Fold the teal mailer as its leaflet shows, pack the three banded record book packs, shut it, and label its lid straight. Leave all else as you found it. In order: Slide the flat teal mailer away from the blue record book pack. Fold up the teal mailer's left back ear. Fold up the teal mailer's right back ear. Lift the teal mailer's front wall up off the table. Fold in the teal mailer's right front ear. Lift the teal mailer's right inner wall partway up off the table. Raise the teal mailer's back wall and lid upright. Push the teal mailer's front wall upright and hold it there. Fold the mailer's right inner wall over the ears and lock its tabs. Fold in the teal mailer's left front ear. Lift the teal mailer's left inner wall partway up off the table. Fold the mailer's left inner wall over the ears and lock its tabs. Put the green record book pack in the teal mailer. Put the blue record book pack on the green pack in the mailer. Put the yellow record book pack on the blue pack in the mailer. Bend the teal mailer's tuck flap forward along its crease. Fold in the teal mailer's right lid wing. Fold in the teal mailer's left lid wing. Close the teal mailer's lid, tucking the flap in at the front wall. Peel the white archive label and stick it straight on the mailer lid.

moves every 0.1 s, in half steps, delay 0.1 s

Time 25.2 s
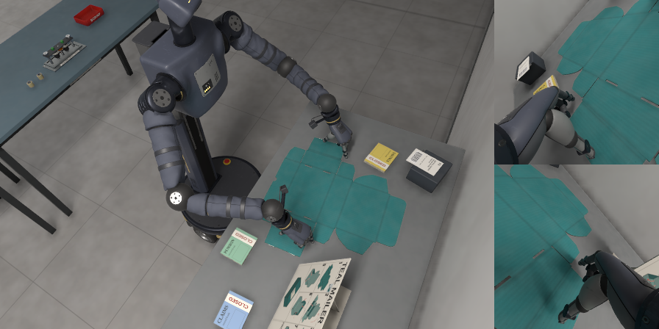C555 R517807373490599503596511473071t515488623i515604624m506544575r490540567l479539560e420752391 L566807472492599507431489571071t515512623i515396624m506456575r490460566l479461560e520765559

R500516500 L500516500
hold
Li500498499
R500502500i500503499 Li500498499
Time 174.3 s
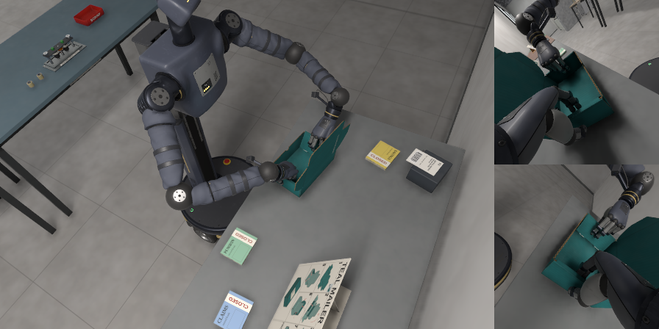C555 R509804435501600498564500577003t514532624i520550624m505549623r490544555l478541551e421749390 L546802477495600495564507577034t515475624i524427625m506426624r490459562l479460556e530752564

hold
Lr500500502l500500502
R504502497500500500500 L504502497
hold
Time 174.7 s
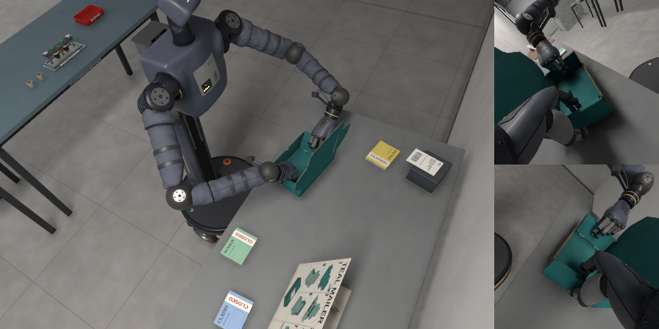C555 R509804435501600498564501577003t514532624i520550624m505550623r490544555l478541551e421749389 L546802477495600495564507577040t515480625i524425626m506425625r490460566l479461559e530752564

Lm500501501
Li500501499
Lm500502500
R500506500t505536484i499485493m500486492l500501499
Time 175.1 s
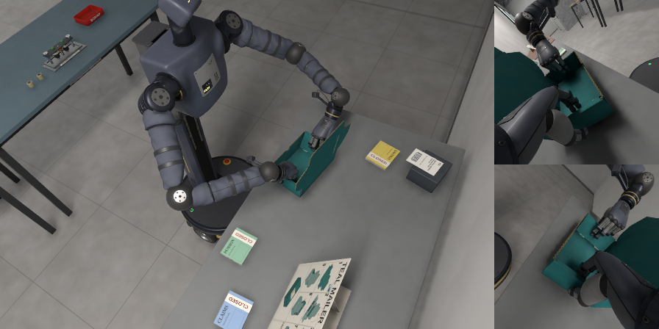C555 R509804435502600498564500577003t514532624i520551624m505550623r490544556l478541551e421749389 L547802477495600495564507577040t515480625i524425625m506425626r490460566l479461560e530752564

R497516501504500502500t506539480i499483491m499485490 L501504503i500501500
R493530501505500504500t506540480m499484490 L500504504
R490534502t505540479m499485491 Li500502500
R490534502t505541479i497484492
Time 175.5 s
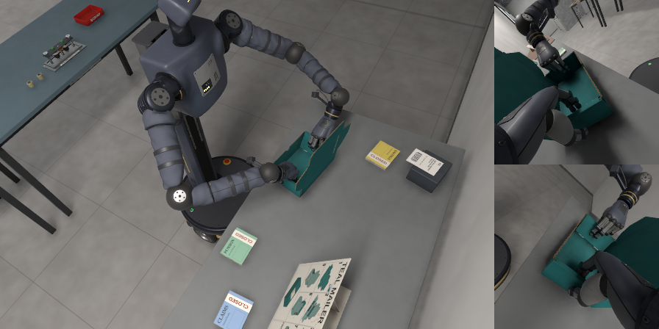C555 R509804435502600499564499577003t515532624i522550624m506549623r490544555l478542550e421749390 L546802477495600495564507577040t515480625i524425625m506425626r490460566l479461560e530752564

hold
Lm500503499
Lt500502500i500501500m500502499
L500500496507500495500t500503500i500498500m500500499
L496496489518500486500m500499499r499500500
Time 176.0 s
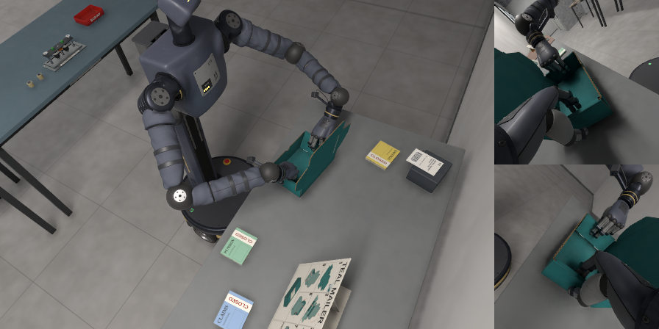C555 R509804435502600499564500577003t515532624i522550624m506549623r490544555l478542550e421749390 L546802477495600495564507577040t515480625i524426625m506425625r490460566l479461560e530752564

L492498485525500481500i500498500
L493504488527500477500t500499500i500501500
L497510492524500478500m500502501
L501516494522500482500t500497500m500499501
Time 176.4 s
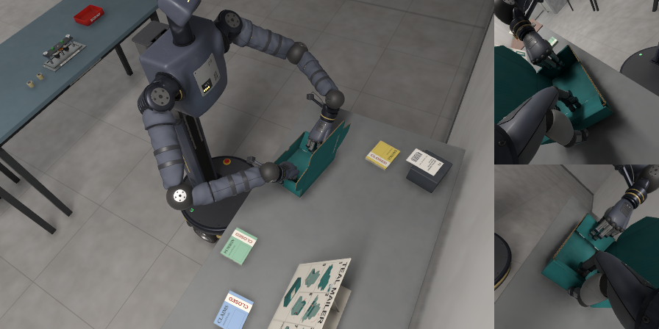C555 R509804435502600499564500577003t515532624i522550624m506549623r490544555l478542550e421749390 L545802476509599510563486576044t515483625i524424625m506424624r490460566l479461560e532749560

L503520499517500488500m500500501
L506520501511500492500t500492499i500503500m500502500r501500499l500500498
L507518504507500495500m500503499r500500498
L505512503t500493499i500504500m500504499r500500498l501500498
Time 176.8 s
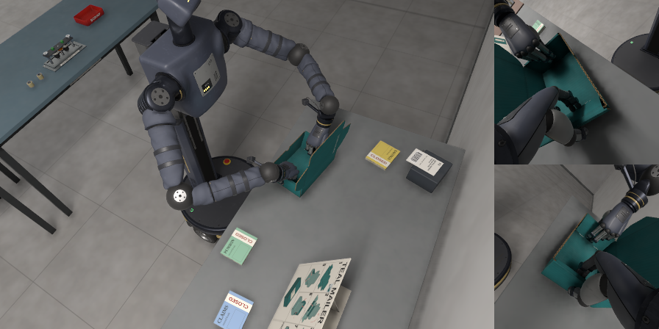C555 R509804435502600499564500577003t515532624i522550624m506549623r490544555l478542550e421749390 L545805476519596523561471574039t515478624i524426625m506424625r490460566l478461560e533748556

L505508503t500496499i500504499m500504499r500499498
Lt500497500
Lt500497500i500503500m500503500l500500499
L506504501
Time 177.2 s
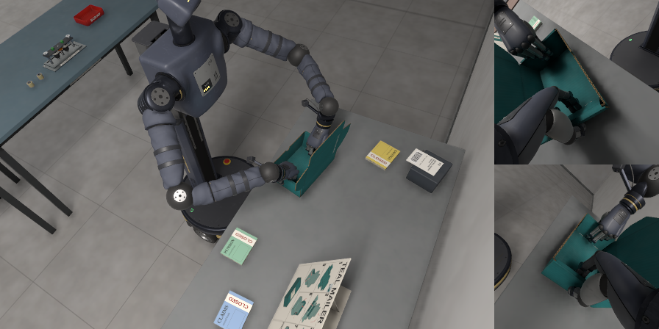C555 R509804435502600499564500577003t515532624i522550624m506549623r490544555l478542550e421749390 L546806476520595524561469573028t515472624i524429625m506427624r490459563l479461557e533748556

L507504504503500499500
L507506504t500498499
L507506504m500504499
L509508504i499504499
L508508506503500499500
Lt500499500
hold
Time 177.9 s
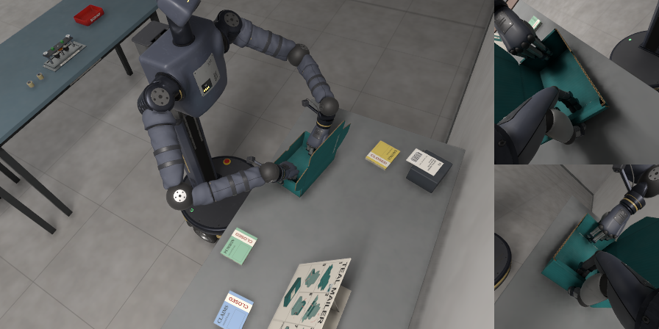C555 R509804435502600499564500577003t515532624i522550624m506550623r490544555l478542550e421749390 L546806477520595524561469573028t516471623i524429625m506427625r490459563l479461557e533748556

hold
L509506504504500497500
L507504504506500496500
L507502504507500495500
L507502504507500495500
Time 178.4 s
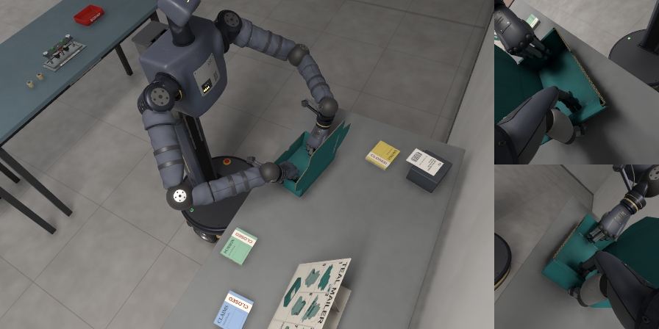C555 R509804435502600499564500577003t515532624i522550624m506550623r490544555l478542550e421749390 L546806477522594526560466572029t516471623i524429625m506426625r490459563l479461557e533748555

L507502504506498496500
hold
hold
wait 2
L507504504500500500500
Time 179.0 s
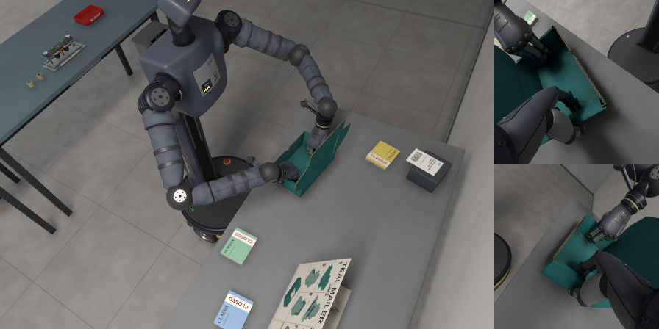C555 R509804435502600499564500577003t515532624i522550624m506550623r490544555l478542550e421749390 L546805477523593528559464572030t516471624i524428625m506426625r490459563l479461557e533747554

L507504504496500503500
L508504502496500505500
L506506501496500505500t500499500
hold
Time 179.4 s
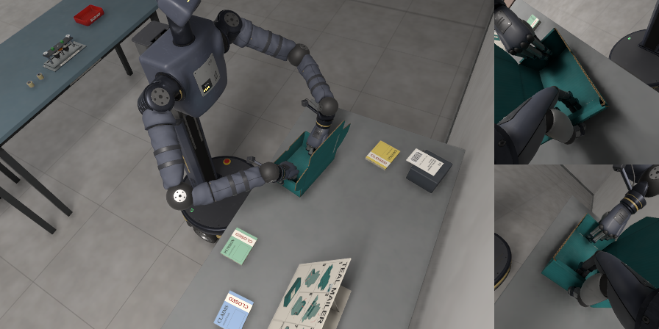C555 R509804435502600499564500577003t515532624i522550624m506550623r490544555l478542550e421749390 L546806477521595524561468573028t516471623i524428625m506427625r490459563l479461557e533748555

L506504501499500502500
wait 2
L505504503i500503500m500503500
L507504504t500497500i500502500m500502500r500501503l500500502
L509506504t500496499m500503499r500501502l500500501
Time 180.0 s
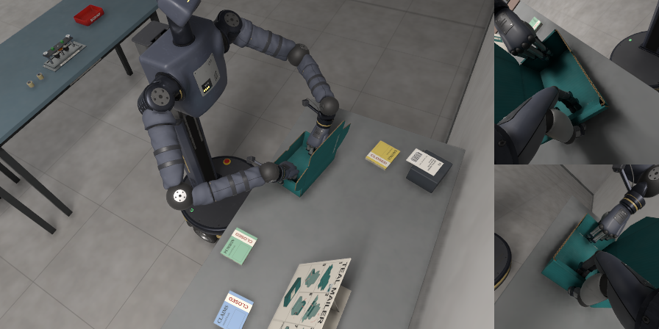C555 R509804435502600499564500577003t515532624i522550624m506550623r490544555l478542550e421749390 L546806477520595523561470573028t516471624i524429625m506427625r490459563l479461557e533748556

L510508507i500503499m500503499r499500500
Lr500500499
L511508505503498499500m500504499l501500499
Lt500498500
Li499504500r500500499
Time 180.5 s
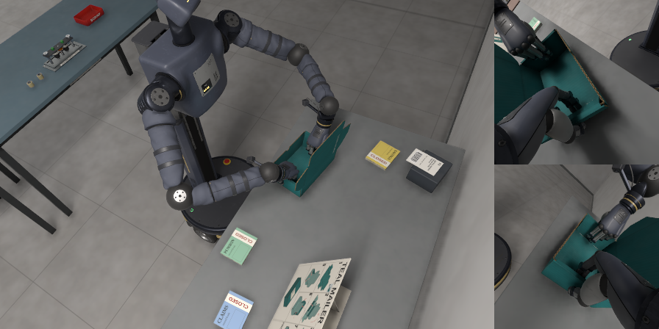C555 R509804435502600499564500577003t515532624i522550624m506550623r490544555l478542550e421750390 L546806477520595523561469573027t515469623i524428625m507426625r490459564l479461558e533748556

L510508507503500499500
hold
hold
L511510505503498499500
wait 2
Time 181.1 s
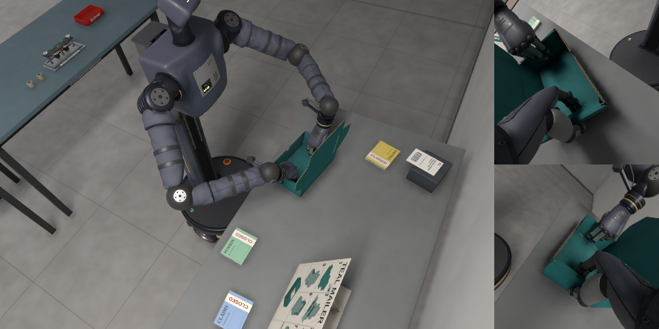C555 R509804435502600499564500577003t515532624i522550624m506550623r490544555l478542550e421750390 L546806477520595524561469573027t515469624i523428625m507426625r490459563l479461557e533748556

hold
L510506507510500494500
L512502508514498489500
L514502511512498493500
L517504515
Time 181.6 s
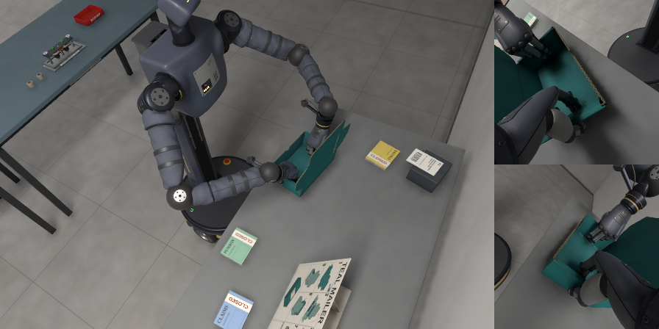C555 R509804435502600499564500577003t515532624i522550624m506550623r490544555l478542550e421750390 L546805477524593528560464572029t515469624i524426626m507424625r490459563l479461557e533747555

L519506516506500496500
L521506517
L519508516
hold
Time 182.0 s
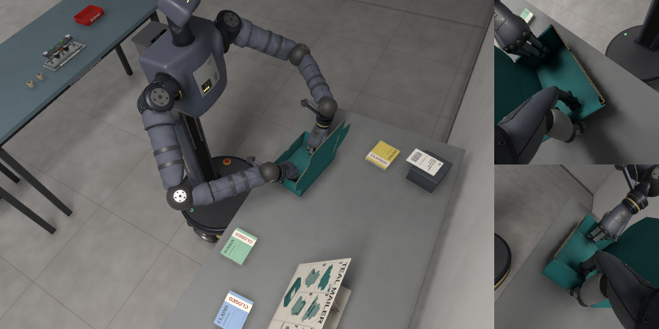C555 R509804435502600499564500577003t515532624i522550624m506550623r490544555l478542550e421750390 L547805478525592529560461570030t516468623i524423626m507421626r490459563l479461557e534747554

hold
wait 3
R504502500500500500500 L504502500500500500500
hold
Lt500499499i500507499m500506499
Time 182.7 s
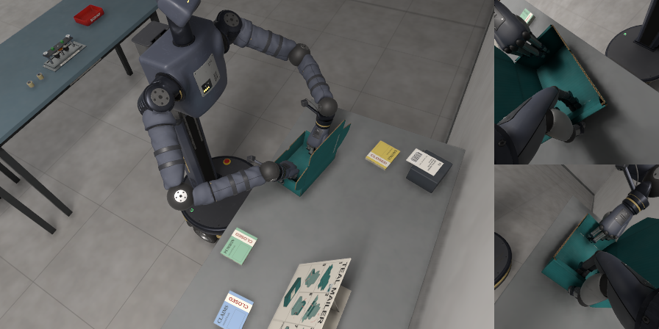C555 R510804435502600498563500577003t515533624i522551625m506550624r490544556l478542550e422749390 L547805478525592529560462570028t515469624i524426626m507425625r490459563l479461557e534747554

Lt500495499i500505499
L500500500t500494498r500500499l500500499
R495508497 L504502502t501494498i499506499m499505499
R487522496503502504500 L509504509504498497500t501493498m499506499
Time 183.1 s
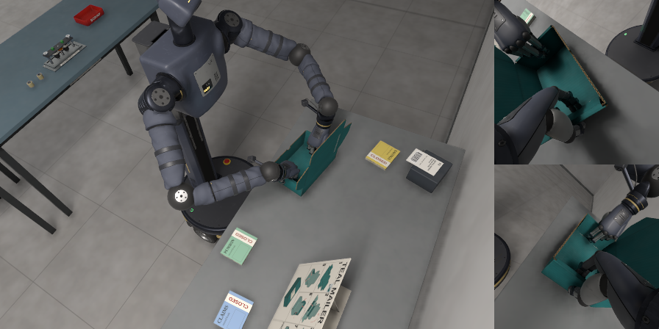C555 R510804436502600499563499577003t515533624i522551625m506551624r490544556l478542550e422750390 L547805478525592529560462571027t516468623i524427626m507425625r490459563l479461557e534747555

R481532493504504506500 L512504512506498496500t501493498i499507499m499507499r500500499
R479534492501502507500 L512504512
L511508510t500501500i500506499m500506499
R481534493 L511508510t500502501
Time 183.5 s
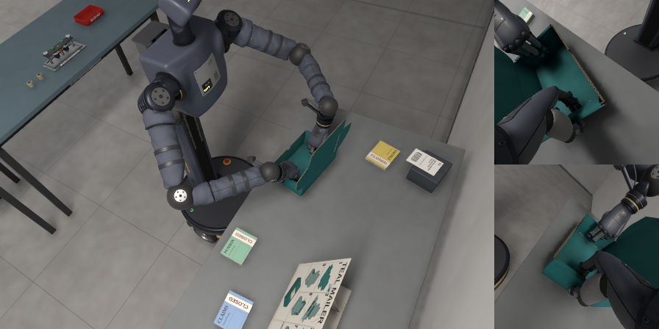C555 R510804436502600499564499577003t515533624i522551625m506551624r490544556l478542550e421750390 L548804479526592530559461570025t516465622i524426626m506424625r490459562l479461556e534746554

Lr500500501
L511506510506498496500
L511504510508498493500i499506499
L511504510511498492500l500500501
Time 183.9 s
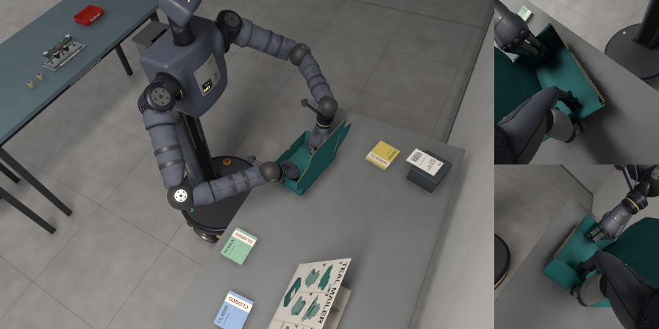C555 R510804436502600499564499577003t515533624i522551625m506551624r490544556l478542550e421750390 L548805479527591531559459570028t515467623i524425626m506423625r490459563l479461556e534746554

L511504510510498494500
hold
hold
R501502498500500500500 L501502498500500500500
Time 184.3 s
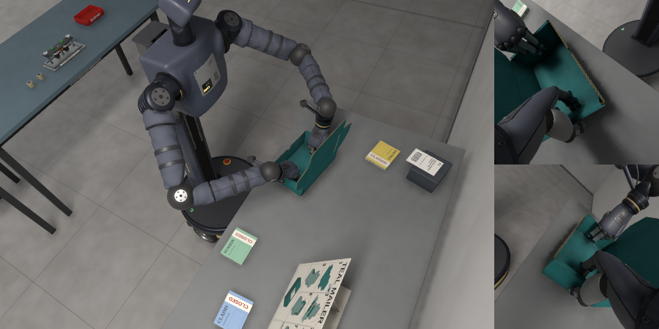C555 R510804436502600499564499577003t515533624i522551625m506551624r490544556l478542550e421750390 L548804479529590534557456569029t515467623i524424626m506423625r490459563l479461557e534746553

hold
Li500506499m500506499
L502498501t500496499
Ll500500499
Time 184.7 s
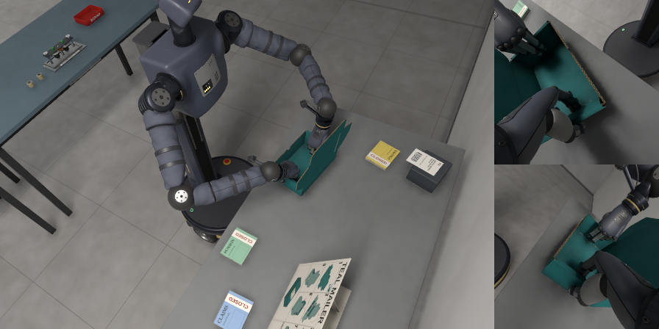C555 R510804436502600499564499577003t515533624i522551625m506551624r490544556l478542550e422750390 L548804479528590533558456569027t515469623i524427625m507425625r490459563l479461557e534746553

R495510497 L505500504504500497500r500500499
R487524496503502504500 L509500509507498495500t500496499i499505499m500505499
R481532493504502506500 L512502512510498494500i499506499m500506499
Lt500501500i499506499m500506499
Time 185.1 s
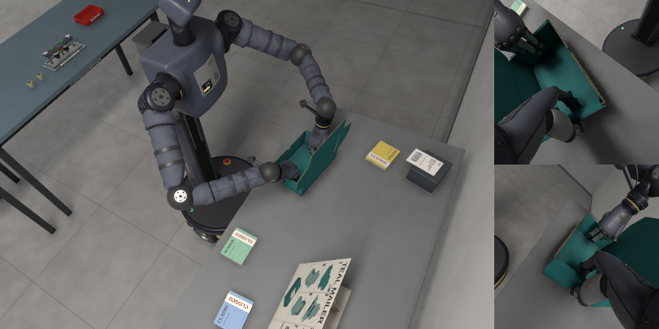C555 R510804436503600500564498577003t515533624i522551625m506551624r490544556l478542550e421750390 L548804479530589535557454568026t516466623i524426625m507424625r490459562l478461556e534746553

R483534494 L511506510
Lr500500501
Ll501500501
hold
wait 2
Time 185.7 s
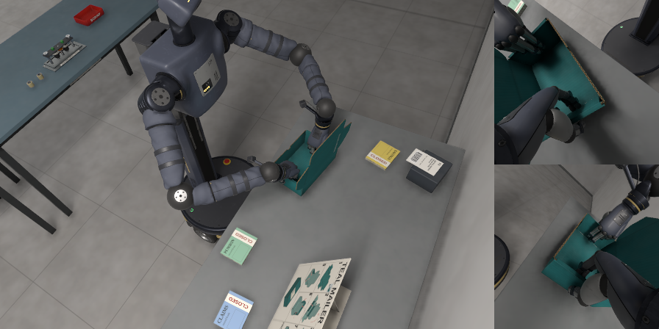C555 R510804436503600500564499577003t515533624i522551625m506551624r490544556l478542550e421750390 L548804479531588536556453568028t515467623i524425626m507423625r490459563l479461557e534745552

hold
R501502498500500500500 L501502498500500500500
hold
hold
Lt500498500i500504500
